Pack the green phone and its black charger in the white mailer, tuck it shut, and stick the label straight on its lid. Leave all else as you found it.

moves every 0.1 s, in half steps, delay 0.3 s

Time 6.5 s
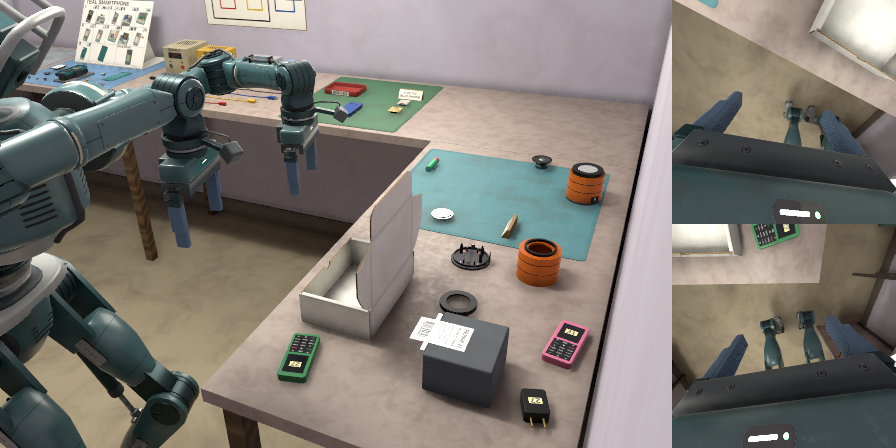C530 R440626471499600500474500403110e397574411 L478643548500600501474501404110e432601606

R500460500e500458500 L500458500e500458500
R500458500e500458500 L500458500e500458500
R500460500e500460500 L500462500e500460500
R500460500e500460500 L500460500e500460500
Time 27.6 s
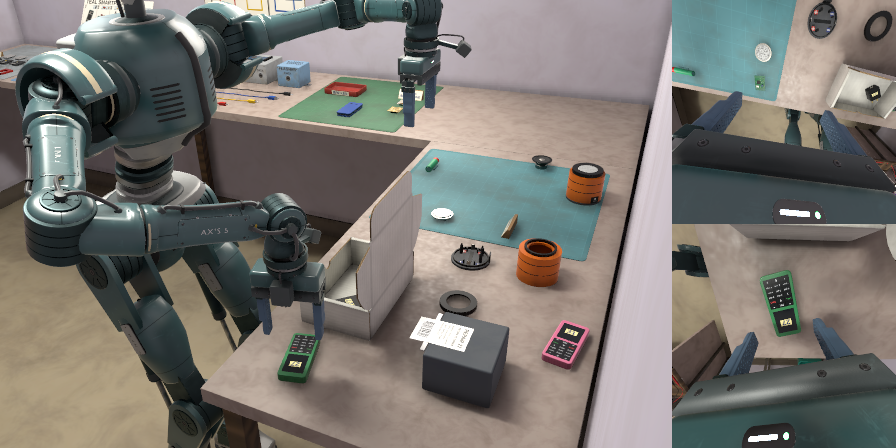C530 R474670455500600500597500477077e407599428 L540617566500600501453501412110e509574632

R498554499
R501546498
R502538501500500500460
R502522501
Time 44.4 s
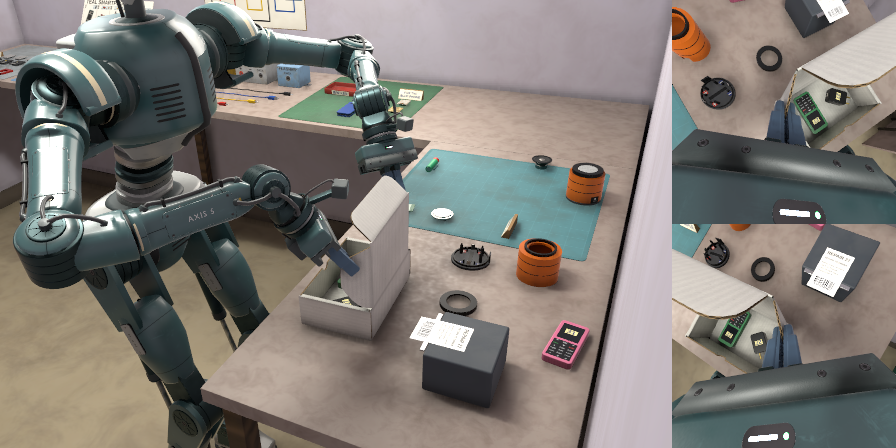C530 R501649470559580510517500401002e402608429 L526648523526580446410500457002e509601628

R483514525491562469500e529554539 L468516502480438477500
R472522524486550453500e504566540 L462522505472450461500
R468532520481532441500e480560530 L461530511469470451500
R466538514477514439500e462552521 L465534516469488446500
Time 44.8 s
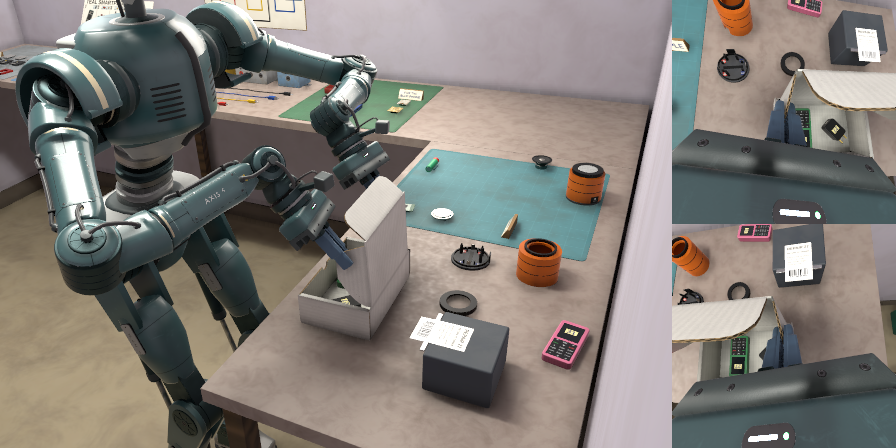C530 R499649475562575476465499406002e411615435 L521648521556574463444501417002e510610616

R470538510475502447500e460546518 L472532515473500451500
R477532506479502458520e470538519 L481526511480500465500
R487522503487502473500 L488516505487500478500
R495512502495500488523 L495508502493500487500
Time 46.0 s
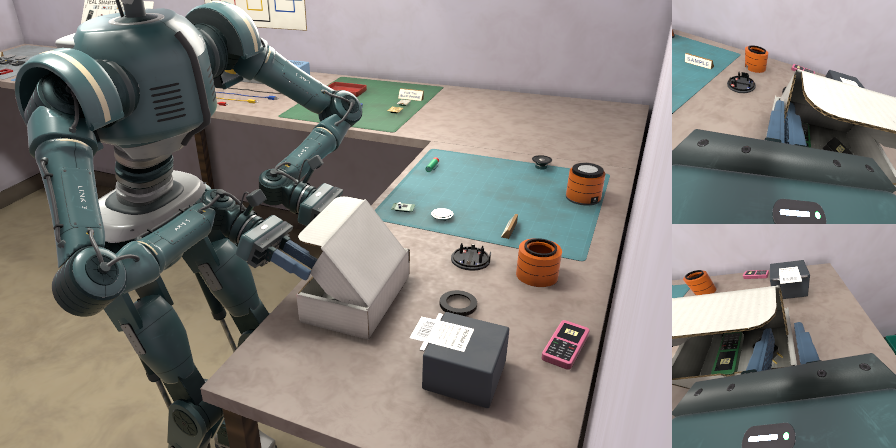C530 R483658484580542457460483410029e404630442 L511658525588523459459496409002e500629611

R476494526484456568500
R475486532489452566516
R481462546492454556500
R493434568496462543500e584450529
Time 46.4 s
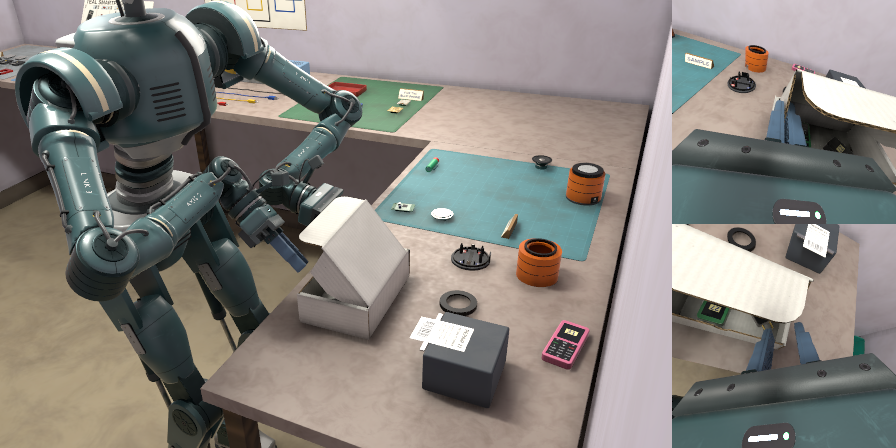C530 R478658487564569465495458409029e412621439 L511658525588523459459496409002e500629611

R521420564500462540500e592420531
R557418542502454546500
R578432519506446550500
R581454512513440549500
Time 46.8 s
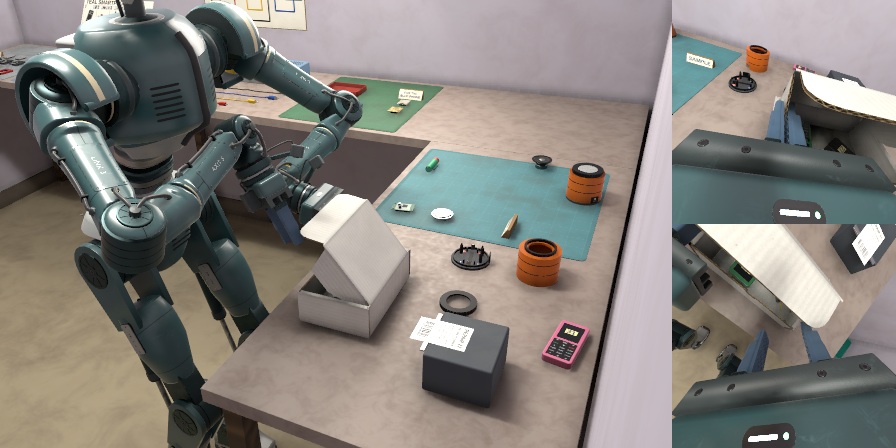C530 R475648499539590479545461419045e425611441 L512658525589523460460496409003e500629611

R579480513515446541500
R569500515512460529500
R551508515508476515500
R533508510505488507500
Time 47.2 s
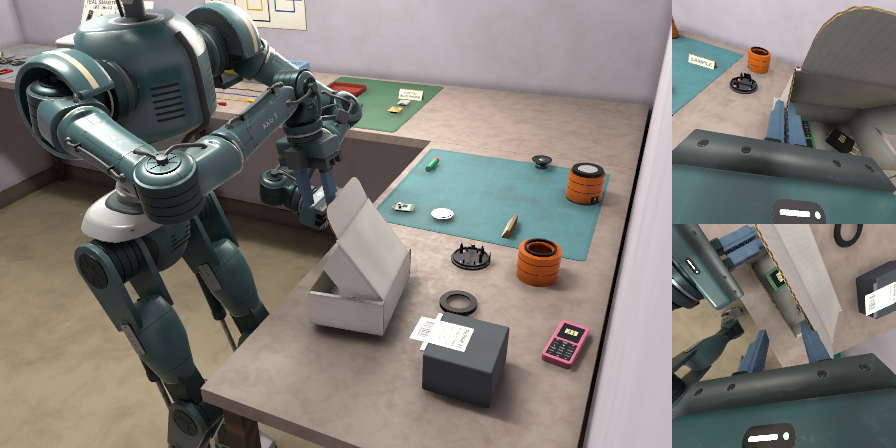C530 R490635503511599494582487444045e439596447 L512657525589522461461496408003e500630610

R520508505504494502500
hold
hold
R504502500
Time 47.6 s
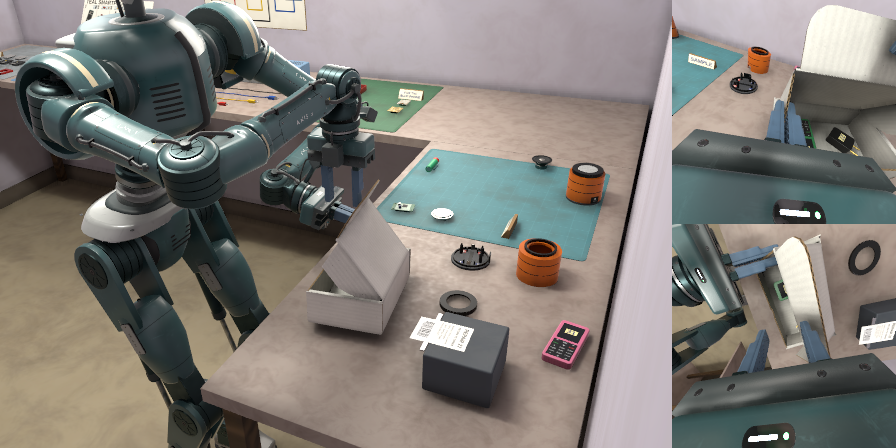C530 R498636505499600500590501457044e446594455 L512657526589522461461495408002e500630610

R499488502
R496470503e499470493
R498452499e503448495
R505444494
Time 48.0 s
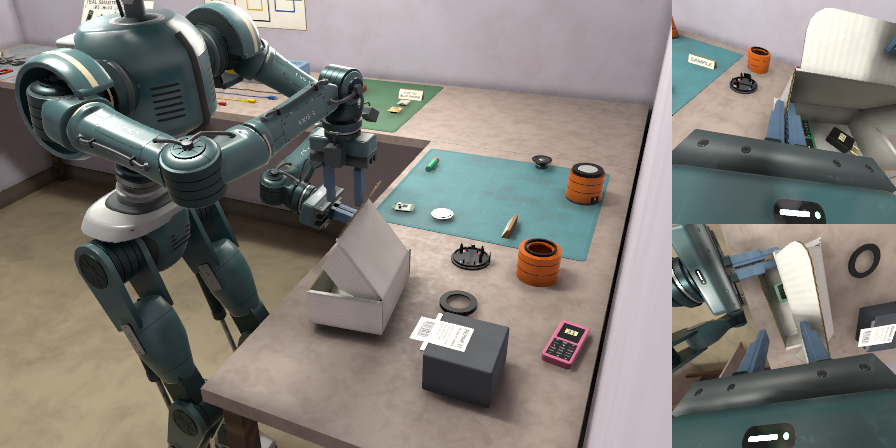C530 R499636506499600500591501458044e446594456 L512657525589523461461495408002e500630610

R527458487
R545480482
R548498480
R538506483
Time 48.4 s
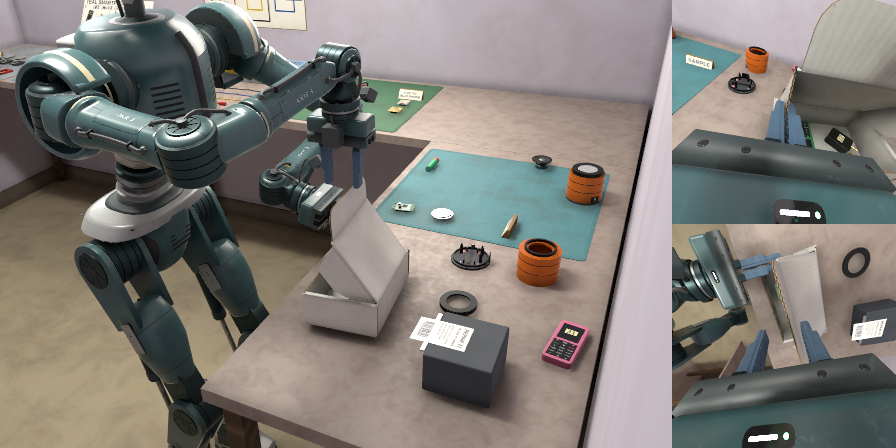C530 R499626506500600501591500458045e447586455 L511657525589522460459496409002e500629610

R523508489
R514506494
hold
hold
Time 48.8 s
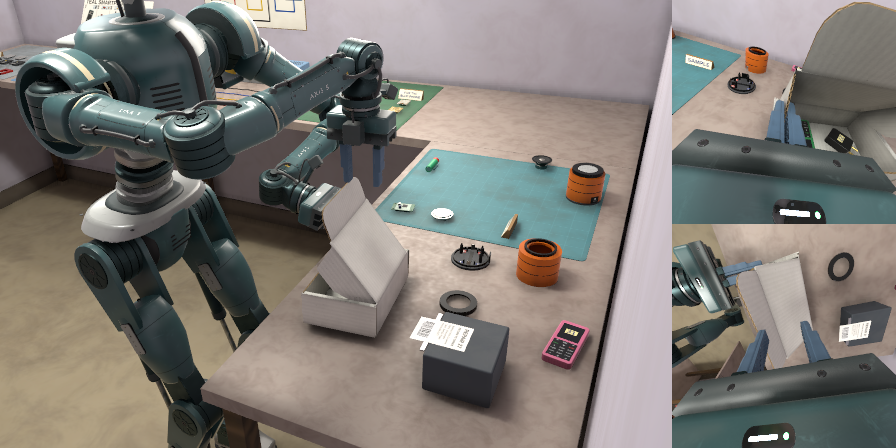C530 R508625502500600501590500457045e449584459 L511657525589522459459496409002e500629610

R500500500
hold
R500502500
R497516501500496500500 L498504499502502501500
R496532503500494500500 L499504497504502500500
R496540503500492500500 L498504495504500500500
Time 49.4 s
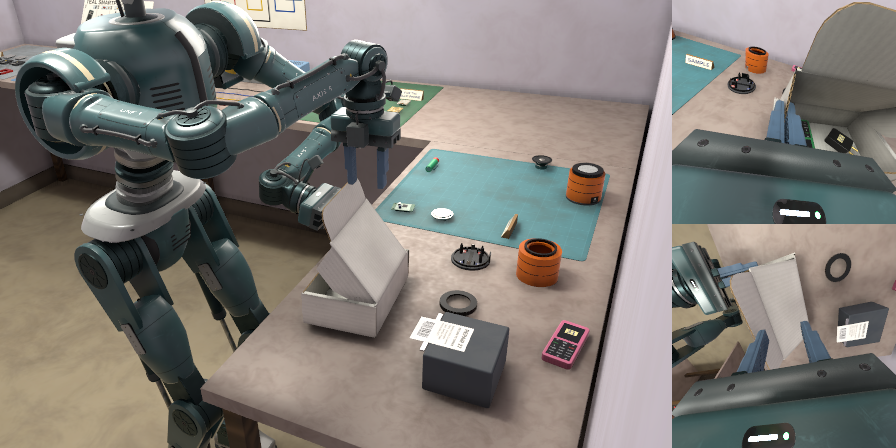C530 R509626502500600500590500457045e450584459 L511657525589522459459496409002e500629610

R494540504500492500500 L500504496504500500500
R486536506 L499504497504500500500
R476532508 L499504497
R470526512 L499504497502500501500
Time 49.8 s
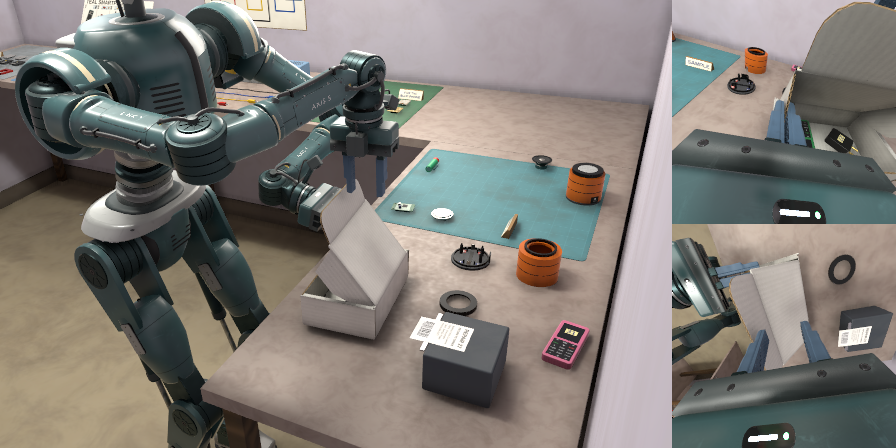C530 R508631502500600500592500461045e449587459 L511657524589522460459498409002e500630609

R470524512
R472528511
R477534511e493510492
R485538508e494512495
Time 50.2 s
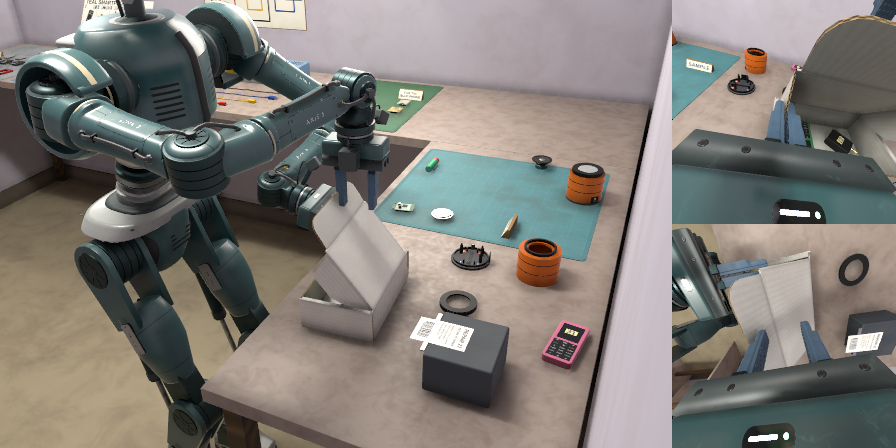C530 R504638504500600500593500463045e447592457 L511657524589522460459501409002e500630608

R492540503
R501538498496500496500
R507534495494500490500
R506522496496500491500
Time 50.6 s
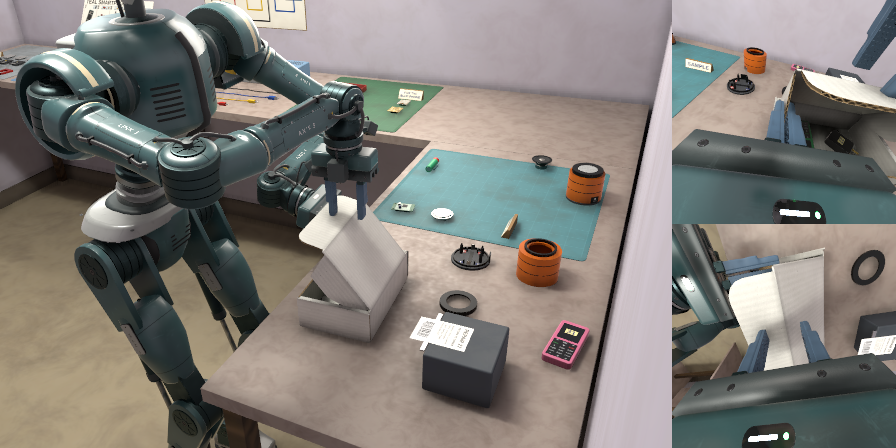C530 R500643506501600500593499462045e445594455 L511658524589522460458501409002e499630608

R501512498499500497500
R496500500502500505500
R490490502505500512500
R492484503
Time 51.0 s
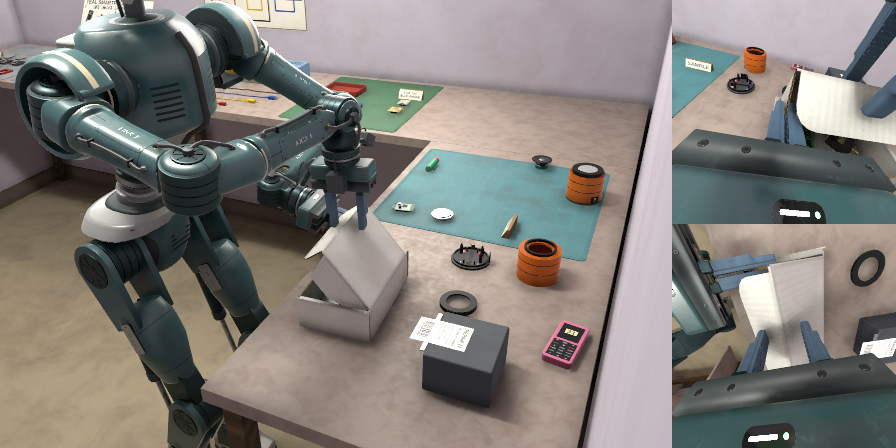C530 R500649506505600498593494462045e445597454 L511658524589522460458501409002e499630608

R495484502
R496488503
R497494501
hold
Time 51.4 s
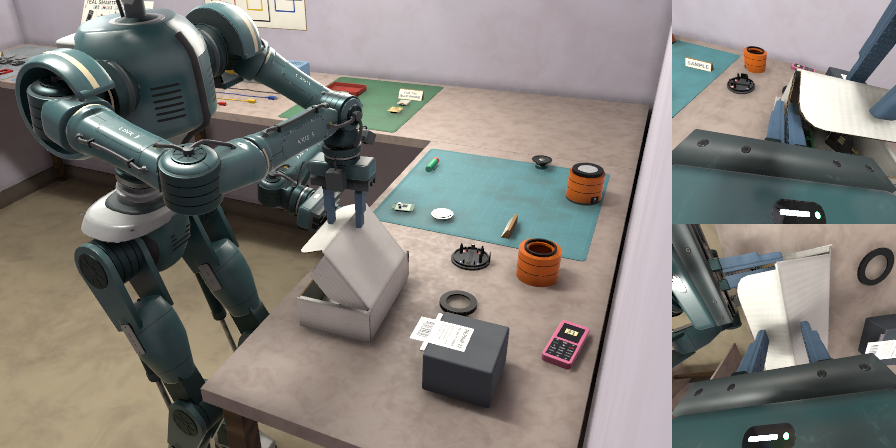C530 R499648506501600500593500462045e445596455 L511658524589523460458501409002e500630609

R500500500
hold
hold
R496502503500506500500
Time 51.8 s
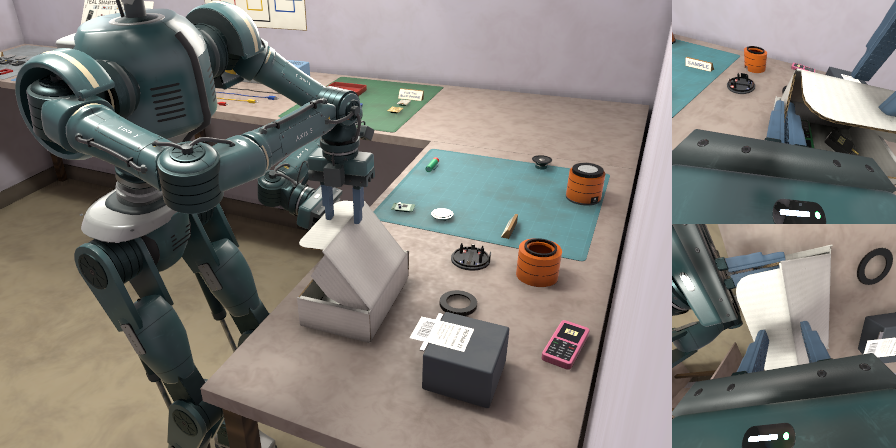C530 R498645506500600500593500462045e445596454 L511658524589523460459501409002e500630609

R493504505500510500500 L500500500500500500520
R493504505500508500500
hold
hold
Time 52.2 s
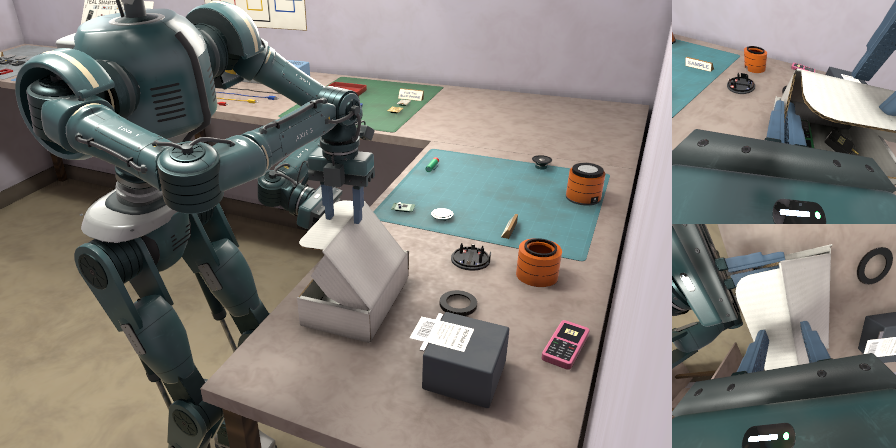C530 R498645506500600500592500461045e445596454 L511658524589523460459501409002e500630609

L496500503500500500504
L470492514e496504498
L448486532502500501500e494506508
L470490559503502513500e502486550
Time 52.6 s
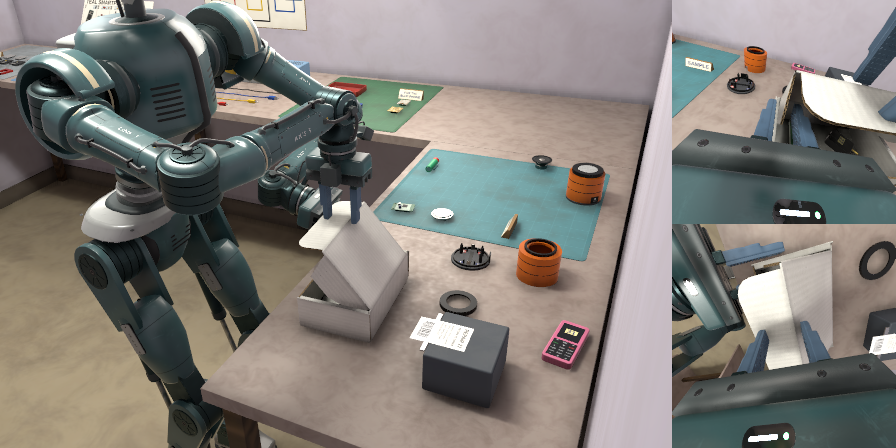C530 R497646507500600500591500458045e445596454 L511658524589523460459501409022e500630609

L518500581503506524474e512450600
L571512567506508537500e522416621
L603520536508510547500e520400602
L600516497506512555500e521408560
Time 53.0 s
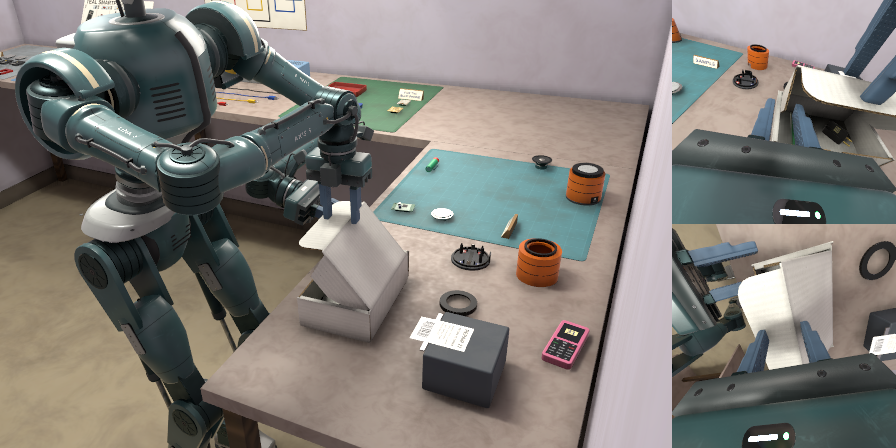C530 R497646507500600500591500458045e445596454 L504656528588525460458501409026e499629613

L582510467506514559500e524424519
R500502500 L562506448506516559500e530438486
R498504499 L549502438504516558500
R496508500 L539502432502514557500
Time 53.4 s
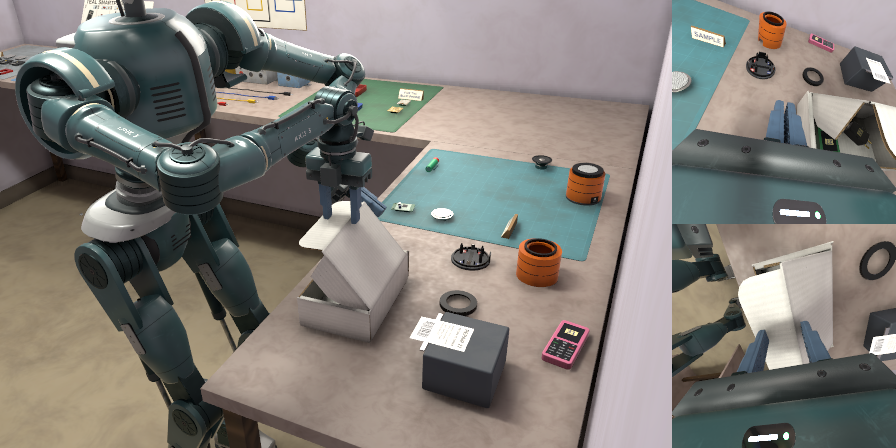C530 R497646507500600500591500458045e445596454 L522659539571554455452490413000e504611632

R495510502 L533502425502514557500e524492429
R495510502 L526506417502516559500e516522414
R497510501 L510514409502518562500e511532394
R496510500 L479530400501518561500e503536374
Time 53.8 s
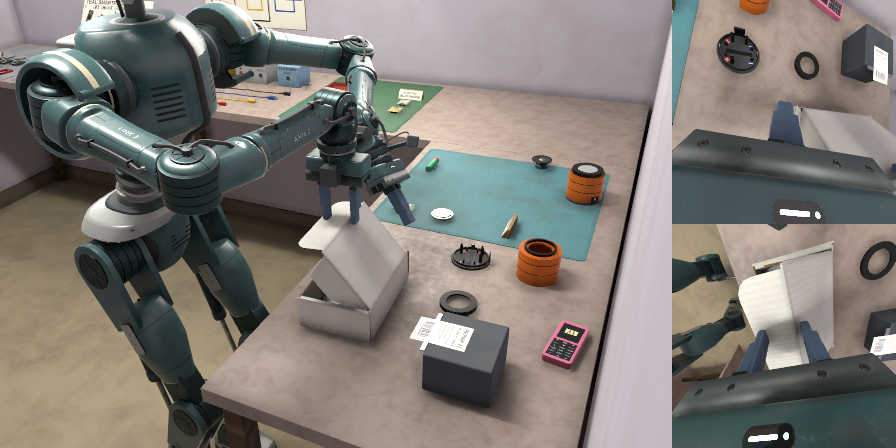C530 R496646507500600500591500458045e445596454 L533660526538579451450473418000e510600626

R495510502 L452540400500516558500e491538368
L449536423500514549500
L464524452500510536500
R500502500 L479516476500506522500
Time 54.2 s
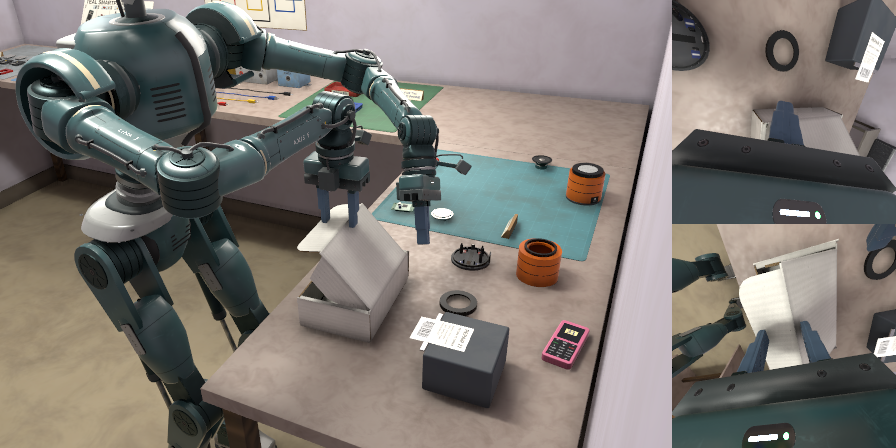C530 R496648508500600500591500458045e444597454 L535663507494587450456453423000e512606604

L490508488501502512500
L497502496500500504500
hold
hold
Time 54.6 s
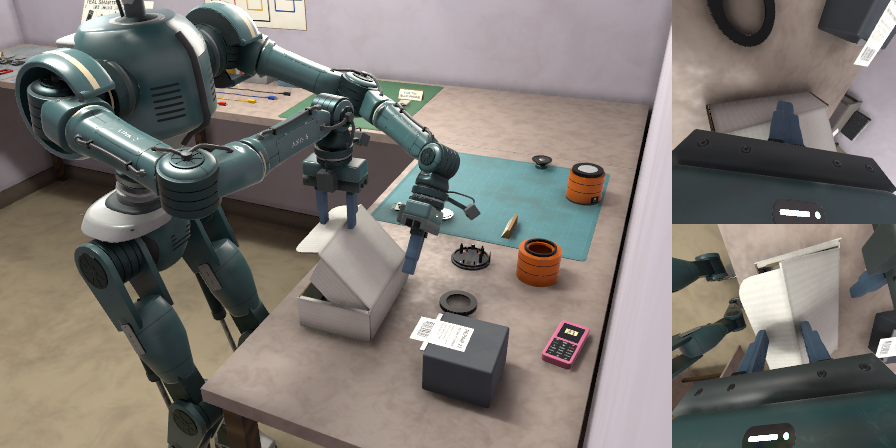C530 R495649508500600500591500458046e444598454 L526668495466581452465442427000e509611585

hold
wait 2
L502502501
hold
hold
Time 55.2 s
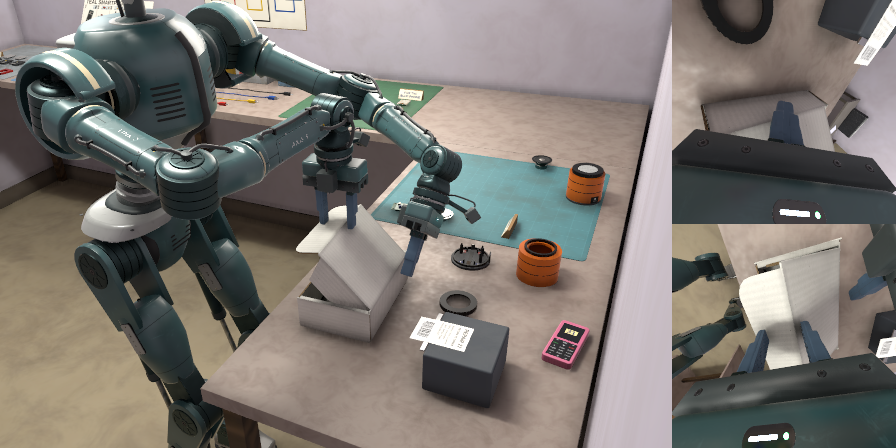C530 R495649508500600500591500458046e444598454 L526668494464580452466441427000e508611584

L498502499
L493512501
R501502498 L487522504500502500500
R501510498496500494500 L485524508
R499518497493500487500 L487518507
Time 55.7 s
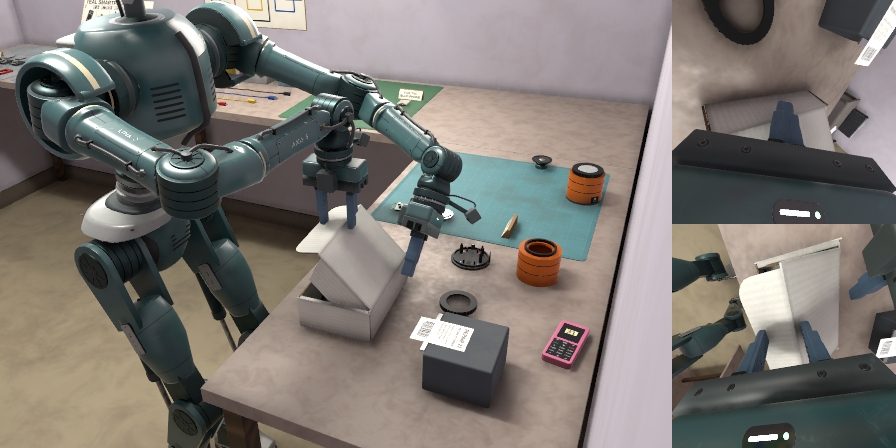C530 R495649508500600500591500458046e444598454 L526668494464580452466441427000e508612584

R499522497490500479500 L491512504
R499524497487502473500
R502526496485502468500 L498502499
R504528497486500470500
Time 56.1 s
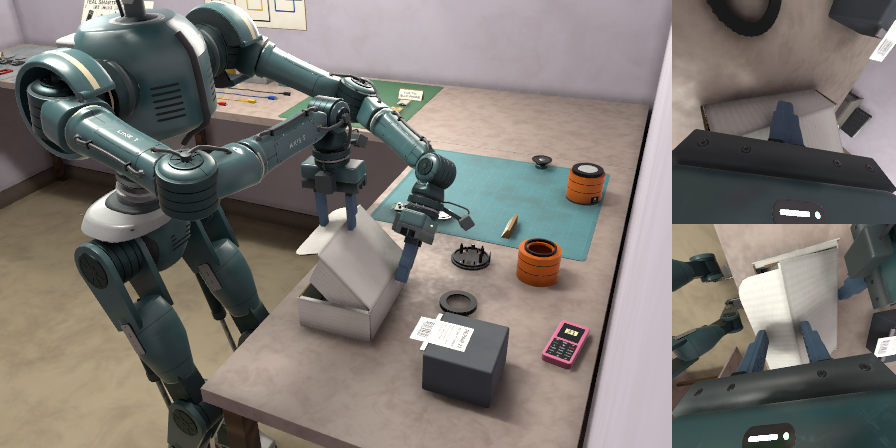C530 R495650508503600499591497458046e443598453 L523672495464580452465441427000e507614586

R507526495489500477500
R510524494494500486500
R513522491498500499500
R516522490503500508500
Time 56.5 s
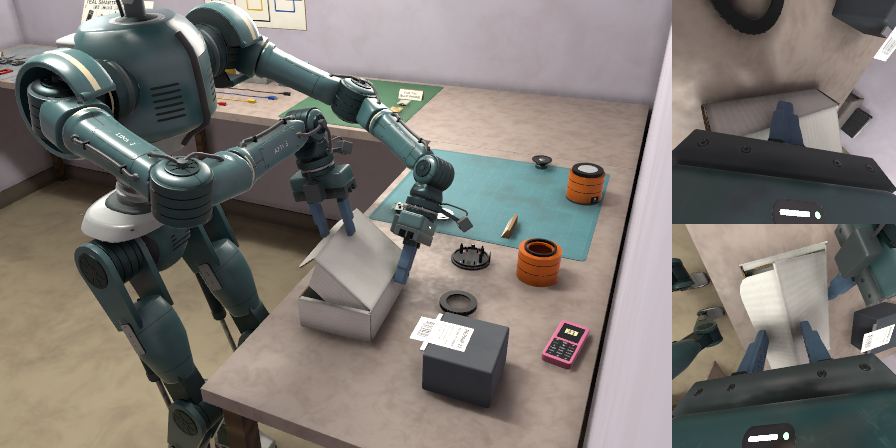C530 R495655508525596489587473459046e441600451 L523673495464580452465441427000e507614586

R516518490506500514500
R515516492509500518500
R513512493507500517500
R510510494505500512500
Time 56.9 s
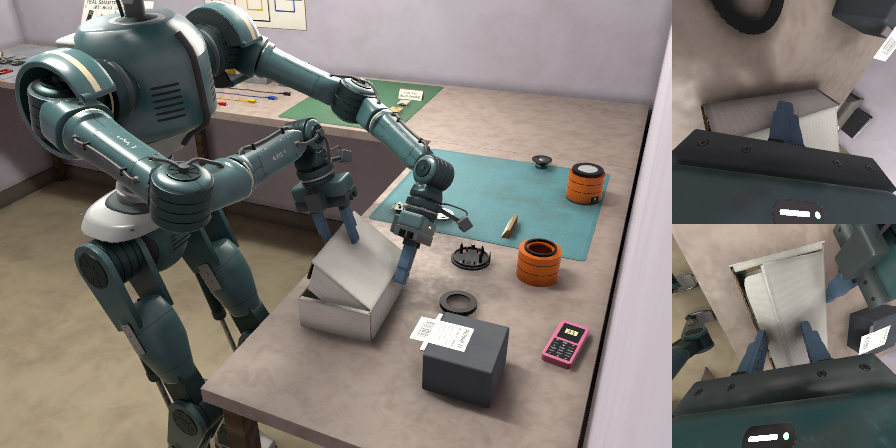C530 R497659507527595488586470459046e441602452 L523673495464580452465441427000e507614586

R506506496502500505500
hold
hold
R500514500500500500503
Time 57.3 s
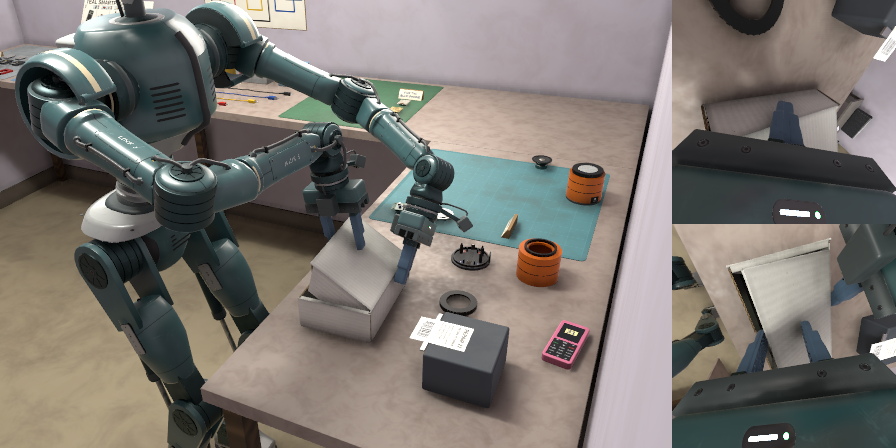C530 R499661506516598493589482458046e442602453 L523673495465580452465441427000e507614586

R496522500
R493528501496500494500
R490530502494502490500 L497502501
R490528502493502487500e495508497
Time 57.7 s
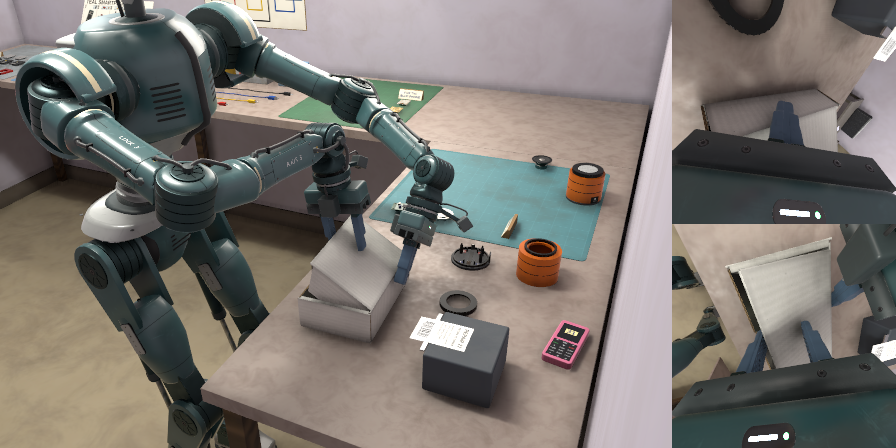C530 R499661506515599493589483458050e442603453 L523673495465580452465441427000e507614586

R489526504496500491500e496506498
R484522505503500508500
R478520509513500527500
R482520509517500538500
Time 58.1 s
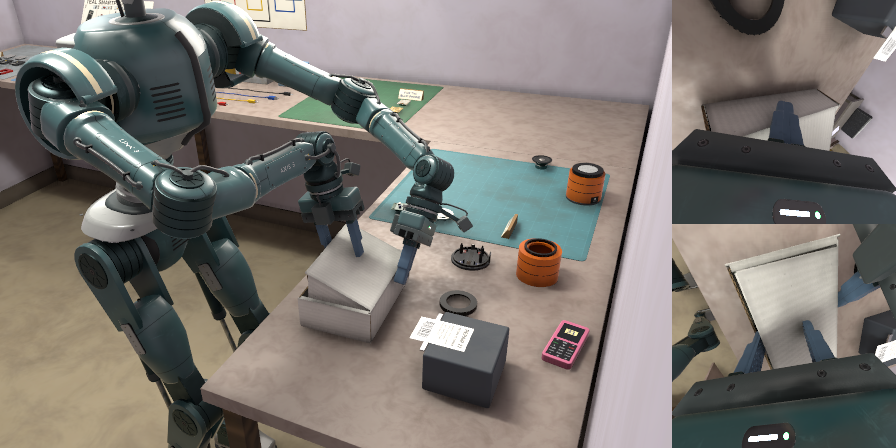C530 R498666506523597490588475459051e441605453 L523674496465580452465441427000e507615586

R486522506517500538507
R491522504515500532500
R495522502512500524500
R497518501510500516500
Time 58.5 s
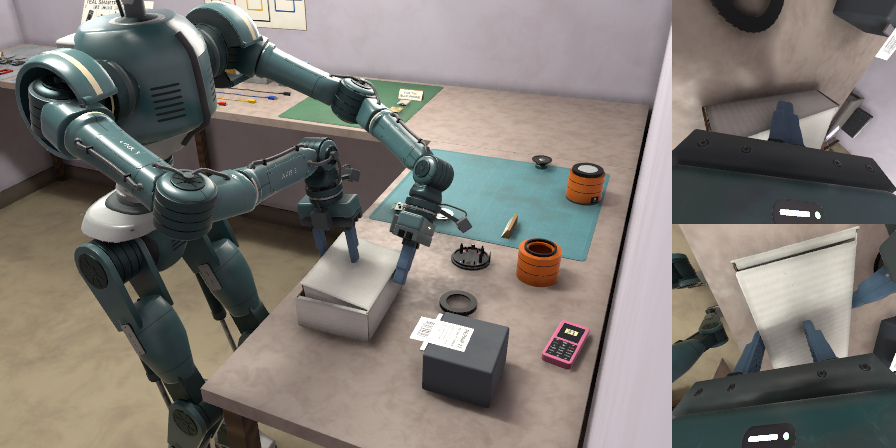C530 R495668508511599495590487458054e441606454 L522674496464580452465441427000e507615586

R497510501504500509500
hold
R497510501500500504500
hold
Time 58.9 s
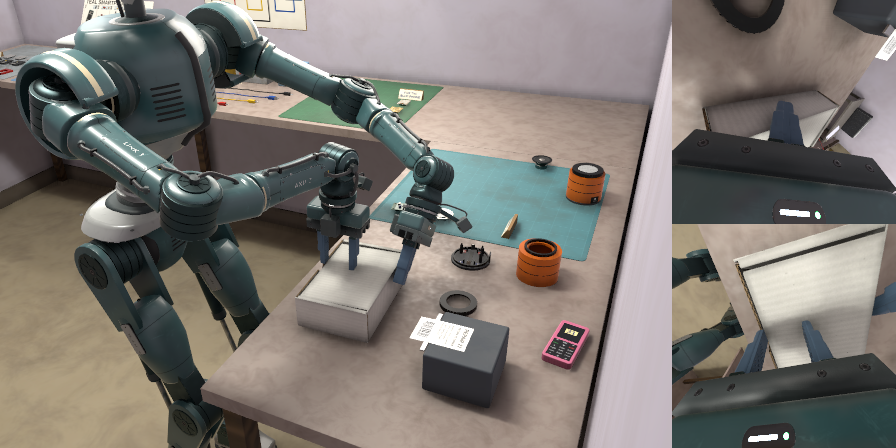C530 R494671508496600502591504458049e442608456 L523674496464580452465441427000e507615586

hold
R501478494496500494508 L499478493
R511448479491502482500 L498454490502502501500
R535432439482502464500 L495432515503502504500
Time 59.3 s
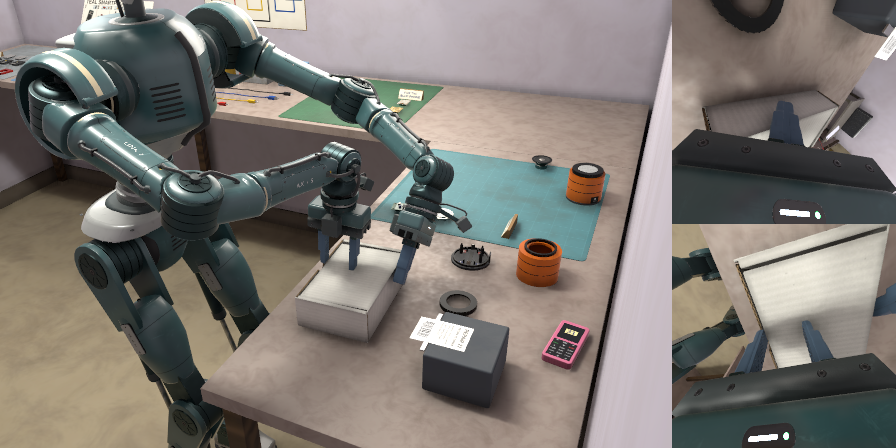C530 R494671508494600503590506458049e443608457 L523674496464580452465441427000e507615586

R555442400476502450500 L487428552503504504500e523468561
R569462376470502440500 L483438583503502504500e521468596
R573480369468502435500 L478452597
R574492367468502435500 L479468586501502503500
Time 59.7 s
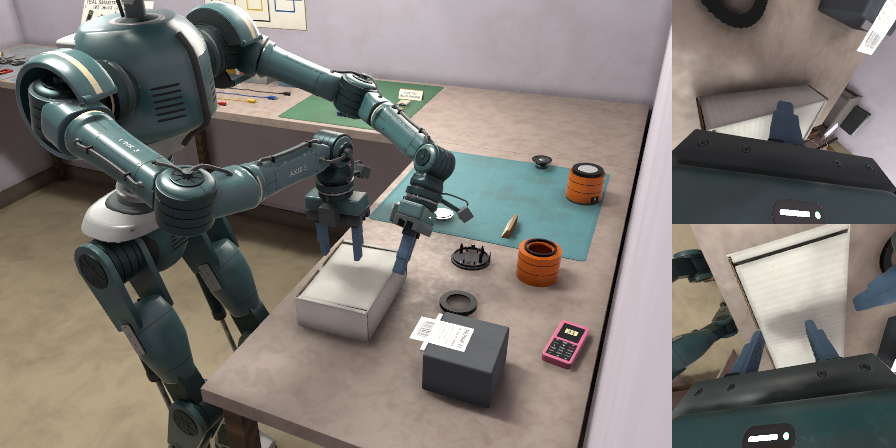C530 R497663502508600496590491457058e441603452 L522665496463580454465442427000e509611588

R569498371469500437500 L483480565501502503500
R558502395477500453500e463512477 L489490539503502504500
R541504424487500473500e478506486 L495494522
R525502454493500487500
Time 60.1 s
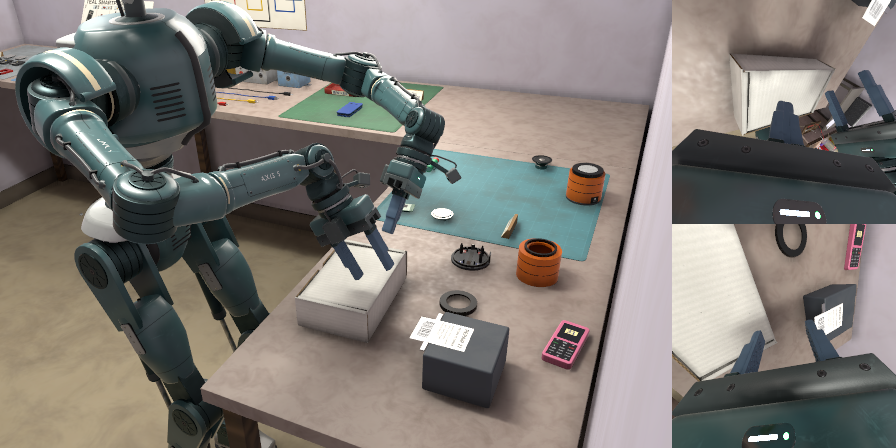C530 R512657475550583474574444463058e430600441 L518654514462581455465442426000e512606608

R513504475496500494500
R505502489
hold
hold
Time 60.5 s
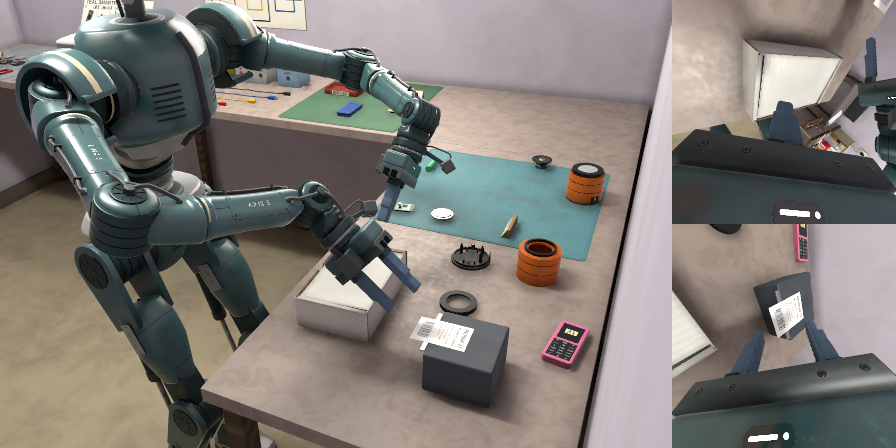C530 R521657459567566466559425470058e424602437 L517653520460581456465443426000e512605613

hold
hold
R515520492
R530538484500498500500
R537544480
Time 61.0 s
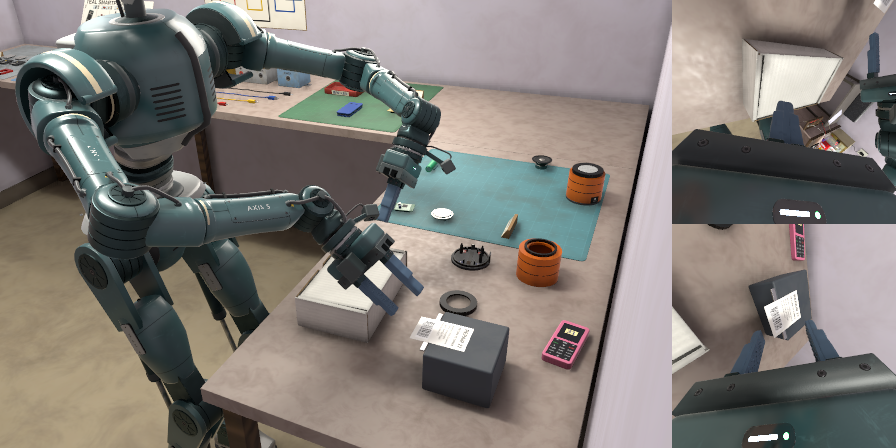C530 R522658457568564465557423471058e424602437 L517653520460581456465443426000e512605613

R533532483500500500460
R519518489500500500460 L499500502
R506506496500500500460
R500500500500500500460
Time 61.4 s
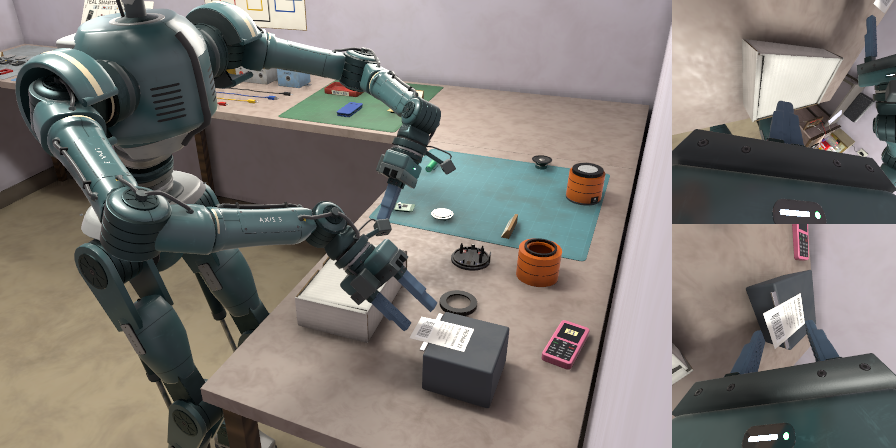C530 R528665453569564466558423472056e427605440 L517653519460581456465443426000e512605613

R500498500500500500466
hold
hold
hold
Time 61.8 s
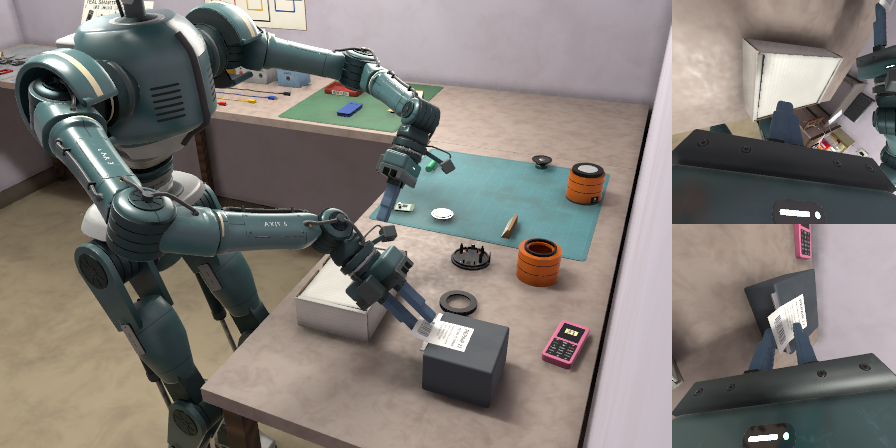C530 R529666453568564466558424471021e428606441 L516653520460581456465443426000e512605614

hold
hold
R505484498
R509466496
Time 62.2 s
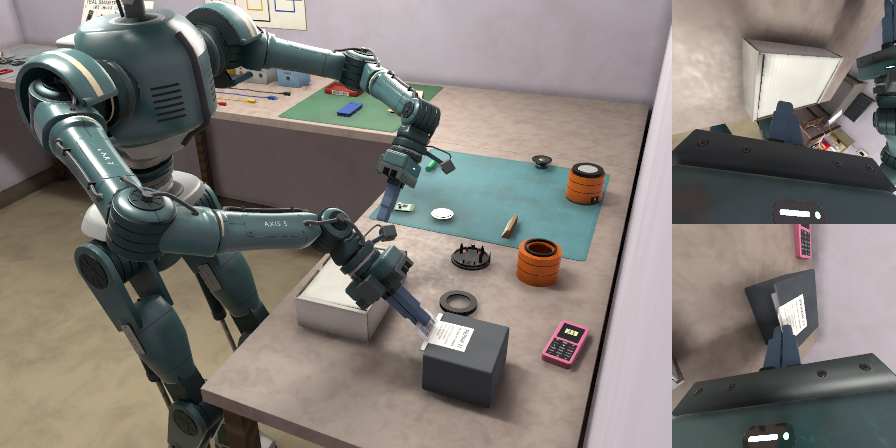C530 R529666453568565466558424471000e428606441 L516653520460581456465443426000e512605614

R514454494
R514454494
R511450496e504468493
R503448504
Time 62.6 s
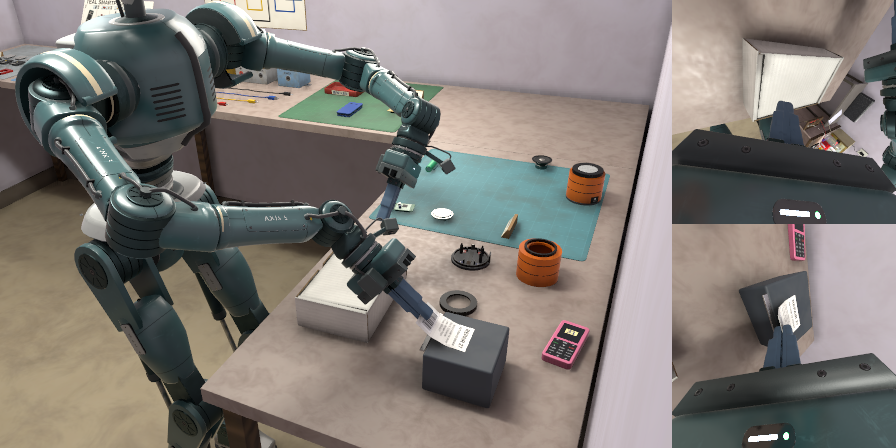C530 R530662452568564466558424471000e428605441 L516653520460581456465443426000e512605614

R482446531500498500500
R461446563
R444464588
R435484602
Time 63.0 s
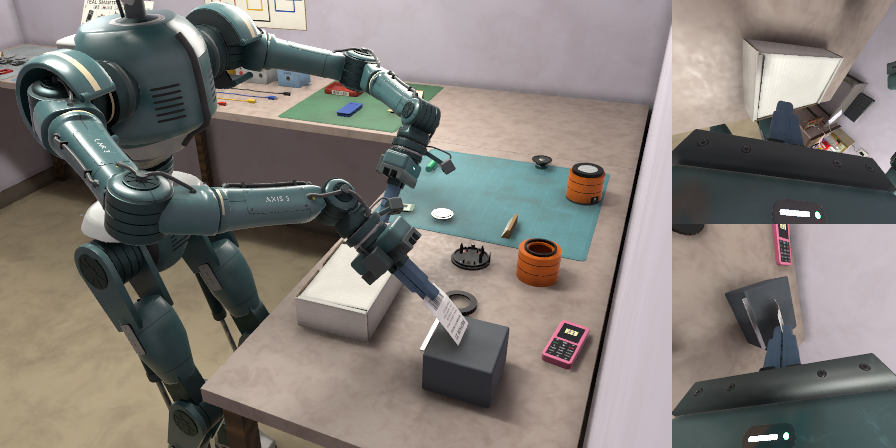C530 R532653452569564466558423472000e429599440 L516653520460581456465443426000e512605614

R432506609e515512514
R430518608500498500500e520520522
R428526607e524530528
R431526602e529534535
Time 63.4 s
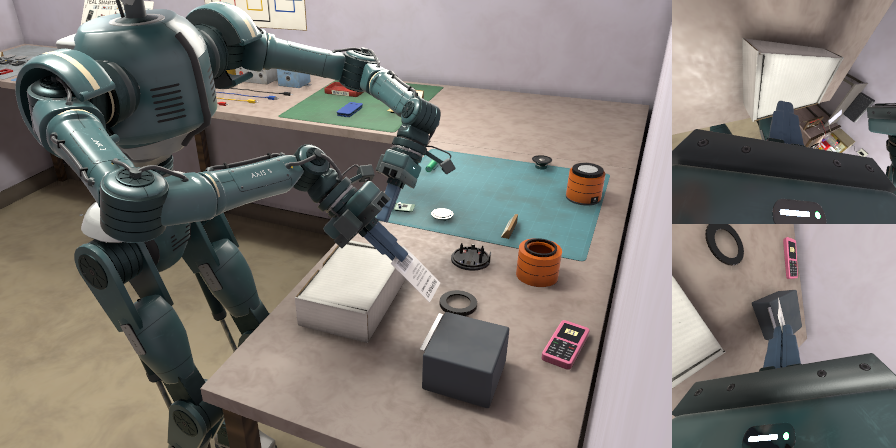C530 R521645469569564467558423472000e428597439 L516653520460581456465443426000e512605614

R443520581e528528534
R459516560
R476512535
R487506518
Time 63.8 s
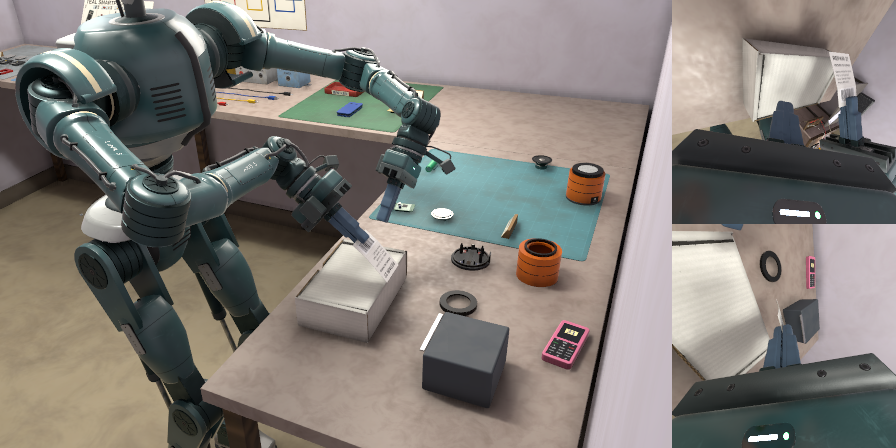C530 R507649491569564467558423473000e433603444 L516653520460581456465443426000e512605614

R494502508
hold
hold
hold
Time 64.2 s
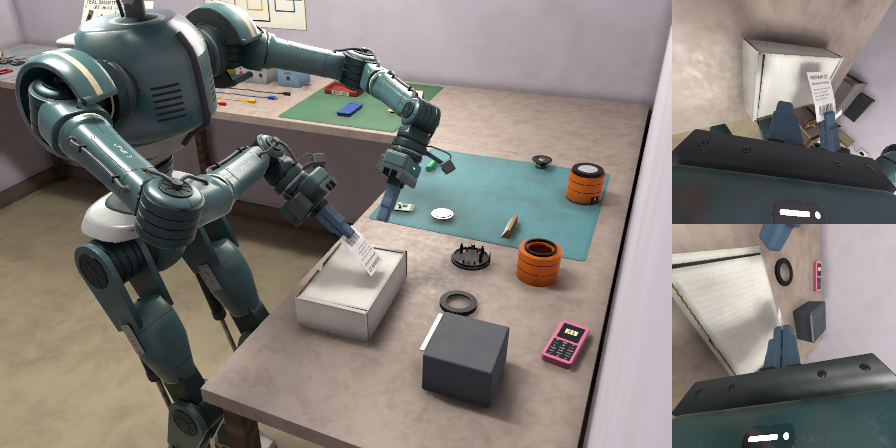C530 R500651500569564467558423473000e436606448 L516653520460581456465443426000e512605613

R500514504
R496528512500498500500 L498502495
R493534514 L484508465
R490532511501498498500 L468516430
R487534509 L456530406
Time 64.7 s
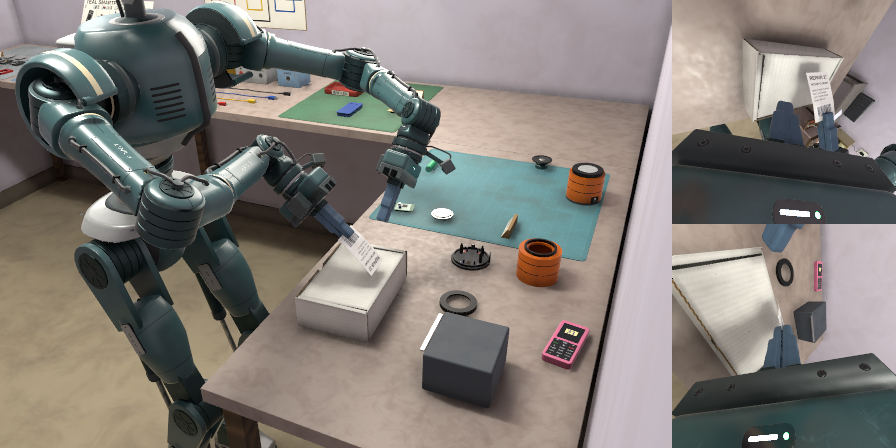C530 R500652500569564467558424473000e437607449 L516653520460581456465443426000e512605613

R483532507 L451542401e495518412
R485532508 L463550427
R487532507 L480550459
R491532504 L492544485
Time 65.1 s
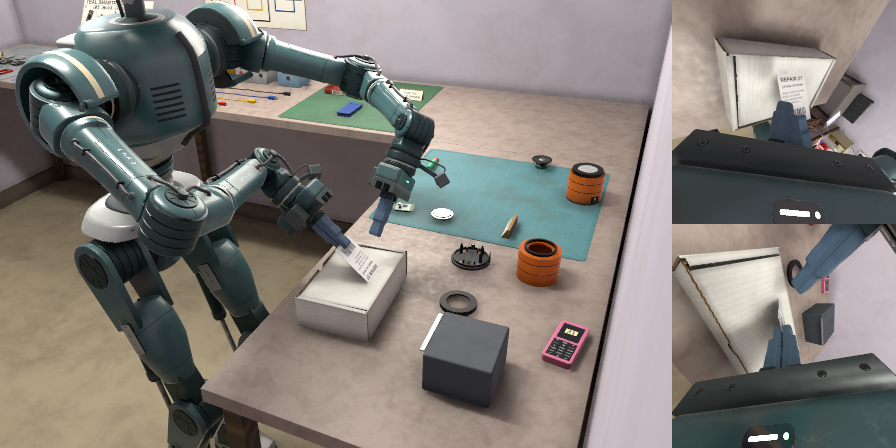C530 R498659503570564468558423473000e436611451 L511656507460581456465443426000e512608603

R495526502e500506504 L497532496
R497516501 L500522500
R500508500 L500518500
R500504500
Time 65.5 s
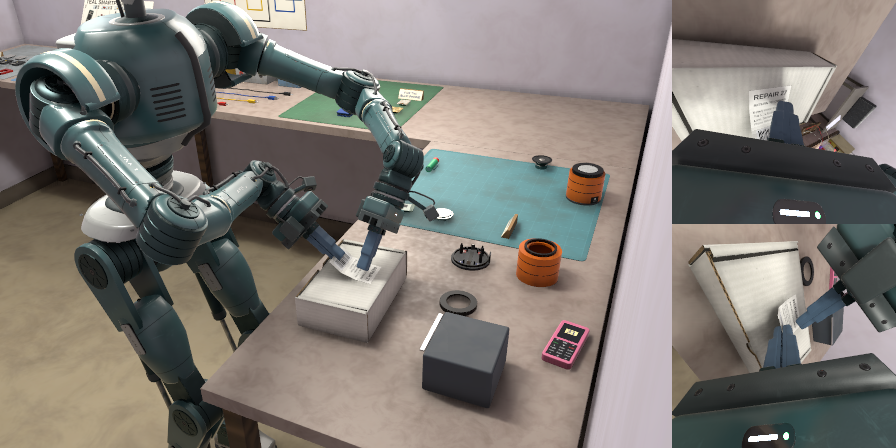C530 R495666504570564468558423473000e435616452 L505666497460581456465443426000e509612592

hold
hold
hold
R504496497500500500513
